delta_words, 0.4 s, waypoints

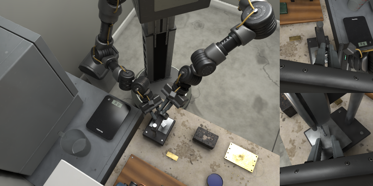R 38 1126 396, 42 69 -59, -81 0 -58, 24. L 51 964 380, -52 76 -40, -62 0 79, 8. Camera 1180, -5 90 44, 100 5 0

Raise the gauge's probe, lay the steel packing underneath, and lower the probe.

R left 1 away 1 close 11 L left 1 away 1 tipaway 0 close 8
